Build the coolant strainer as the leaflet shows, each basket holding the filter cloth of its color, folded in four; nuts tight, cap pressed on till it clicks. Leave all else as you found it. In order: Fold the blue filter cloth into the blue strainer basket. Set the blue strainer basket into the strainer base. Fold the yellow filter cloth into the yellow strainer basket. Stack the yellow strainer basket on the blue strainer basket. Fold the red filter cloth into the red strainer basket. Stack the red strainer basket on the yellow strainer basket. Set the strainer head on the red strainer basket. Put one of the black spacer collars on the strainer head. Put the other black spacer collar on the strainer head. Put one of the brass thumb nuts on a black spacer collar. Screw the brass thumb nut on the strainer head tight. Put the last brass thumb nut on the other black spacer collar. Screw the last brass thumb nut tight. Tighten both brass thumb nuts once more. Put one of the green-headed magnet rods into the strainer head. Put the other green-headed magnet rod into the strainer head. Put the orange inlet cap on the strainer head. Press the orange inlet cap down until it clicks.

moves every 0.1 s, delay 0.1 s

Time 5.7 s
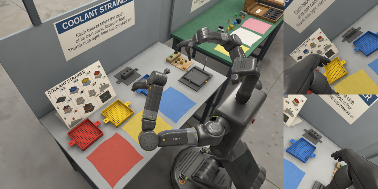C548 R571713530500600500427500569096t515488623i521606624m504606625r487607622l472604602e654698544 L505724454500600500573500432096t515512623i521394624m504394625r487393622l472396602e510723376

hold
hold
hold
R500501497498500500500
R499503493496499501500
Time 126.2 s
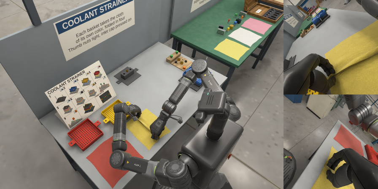C548 R527792421498600498432497427002t516543620i523560623m506559623r490540562l479540556e591707489 L491792457502600502431503427005t516460622i523441624m506440623r490459557l478459551e474758365

Rt500503499i499498500m500498499r500500497l500500498 Lt500496499i500503500m500503500r500498499
Rt500504499i499497500m500497500r500501497l500500498
Rl500501498 Lt501492497i499505499m500505499
Ri500497500r500501497l500501498 Lt501490497i499505499m500505499
Rt501506499i500496500m499496499 Lm499504499
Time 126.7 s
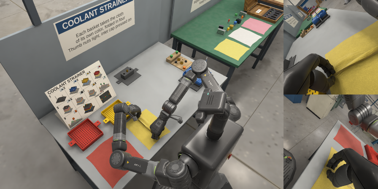C548 R527792421498600498431497427000t516543621i523559623m506559623r490541558l478541552e591707489 L491792457502600502431503427000t515458622i523443624m506444623r490457556l478459551e474758365

Rr500501498l500501499 Li499505499
Ri500496499 Lt501490496i499506498m499504498
Rt501508497i500495498m500494498r499501499 Lm500505498
hold
Ri499494499
Rr500501500
hold
R501500499t501509497 L500498498
R501497499m500494498e499495499 L499495498
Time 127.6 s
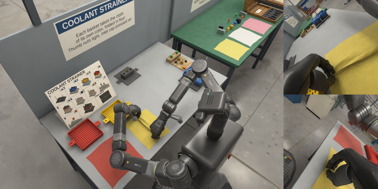C548 R527791421498600498431497427000t516543622i523558625m506557624r490543556l478542551e591707489 L491792457502600502431503427000t515458622i523444624m506445623r490457556l478459551e474758365

R500494498i499494498e498493498 L498492498
R499491497e499493499 L499490497
R499490496t501510496e498493497 L499489497
R499489496 L498488497e495493498
R499488496 L498488497
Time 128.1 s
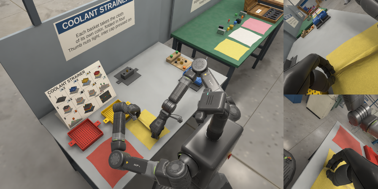C548 R527788420498600498431498427000t516543622i523558625m506557624r490543556l478542551e591705489 L490788456502600502431503427000t515458622i523444624m506445623r490457556l478459551e473757365

R499488497 L498488497
R499489497 L498489497
R500491497 L498490497
R500492497 L498491497
R500493497 L499492498t501489496
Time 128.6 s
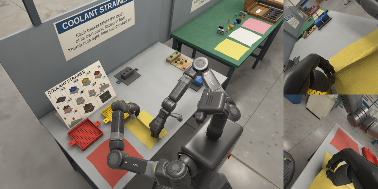C548 R526784419498600498431498427000t516543622i523558625m506557624r490543556l478542551e591702488 L489783455502600502431503427000t515458622i523444624m506445623r490457556l478459551e471754364

R500495498
R500497499
hold
Li499506498
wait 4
L500500499
hold
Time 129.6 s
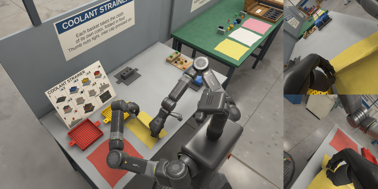C548 R525782418498600498431498427000t516543622i523558625m506557624r490543556l478542551e591701488 L489782455502600502431503427000t516458622i523444624m506445623r490457556l478459551e471753364

hold
hold
R499496497 L499496498
R498493495 L497493495
R496491494 L495491494
R496491493 L495491493
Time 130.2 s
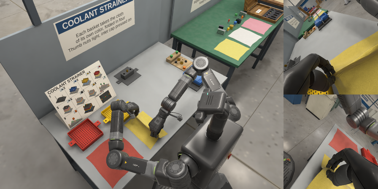C548 R525781418498600498431498427000t516543622i523558625m506557624r490543556l478542551e590700487 L488781454502600502431502427000t516458622i523444624m506445623r490457556l478459551e471753363

R496491493 L495491493499500500500
R496491494501500499500 L495491493
R496490494 L495491494
R495490493 L494491493500500501500
R495490493e494491494 L494490493
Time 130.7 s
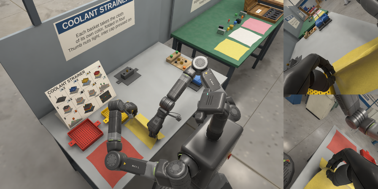C548 R522777415499600499431499427000t516543622i523558625m506557624r490543556l478542551e588698485 L485777451502600501431502427000t516458622i523444624m506445623r490457556l478459551e469751361

R495490493e494491494 L494490492499500501500
R495489493501500500500e493494494 L494489493
R495489492e493497495 L494489492
R494488492e493495494 L494489492
R493487491 L493488491
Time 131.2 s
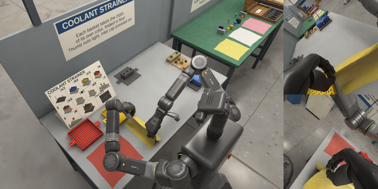C548 R519772412500600500431500427000t516543622i523558625m506557624r490543556l478542551e585694483 L482773447501600500431501427000t516458622i523444624m506445623r490457556l478459551e468748359

R492486490 L492486491
R492486489 L491485489
R492486489 L491485489
R493487490 L491486490
L495490493499500501500
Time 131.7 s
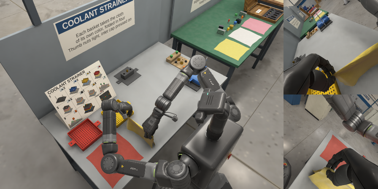C548 R515766407500600500431500427000t516543622i523558625m506557624r490543556l478542551e581691479 L477766442501600500431501427000t516458622i523444624m506445623r490457556l478459551e466745356

R501498499499500501500 L498494497
R507504506498500501500 L504501503498500502500
R511509511498500502500 L509508509498500502500
R513511513498500502500 L513511512498500502500
R513511512497500502500e515508511 L513511513498500502500
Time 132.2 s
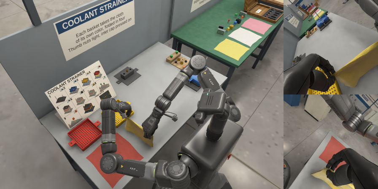C548 R515766408498600498431498427000t516543622i523558625m506557624r490543556l478542551e582693481 L477765442499600498431498427000t516458622i523444624m506445623r490457556l478459551e465744356

R512510511497500502500 L512510512497500503500
R512510510498500503500 L512510511497500503500
R511510510498500503500 L511509511498500503500
R511510510497500502500 L511509511498500502500
R510510510497500502500 L510509510498500502500
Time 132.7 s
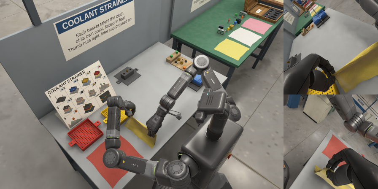C548 R521771413494600494432492428000t516543622i523558625m506557624r490543556l478542551e590697486 L482771448494600494432492428000t516458622i523444624m506445623r490457556l478459551e468745363

R510510509498500503500 L510510510498500503500
R510510508498499503500 L510511509497500503500
R510510508497500502500 L510510508497500503500
R510510508497500502500 L509510508
R509510508498500502500 L509509508498500502500
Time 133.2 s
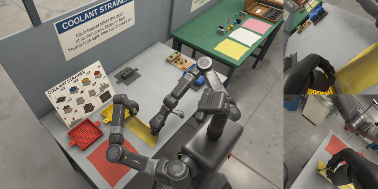C548 R525777418490599489432485428000t516543622i523558625m506557624r490543556l478542551e598704491 L487777453490599489432485428000t516458622i523444624m506445623r490457556l478459551e471746369

R508510507498500502500 L508509507498500503500
R507510506498500502500 L508509507498500503500
R507510506498500502500 L507509507498500502500
R507509506498500503500 L507509507498500502500
R507508506498500502500 L506508506498500502500
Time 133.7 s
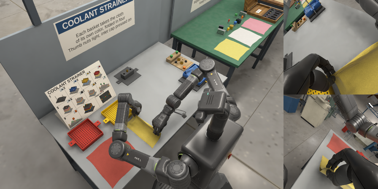C548 R529782422486598486433480429000t516543622i523558625m506557624r490543556l478542551e605711494 L491782457486598486433480429000t516458622i523444624m506445623r490457556l478459551e474747374

R507508505498500502500 L506508505498500502500
R506508505498500502500 L506507505498500502500
R506507505498500502500 L506507505498500502500
R506506505 L506507506
R506506505 L506506506e504498507
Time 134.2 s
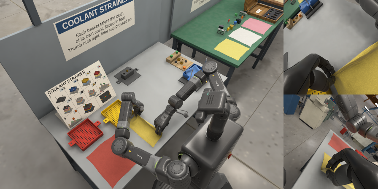C548 R532786425483597482434475429000t516543622i523558625m506557624r490543556l478542551e612717495 L493786460483597482433475430000t516458622i523444624m506445623r490457556l478459551e477747378

R506506504 L506506505
R506505504 L506504504
R504503502500500500500 L504503503
L501500501
hold
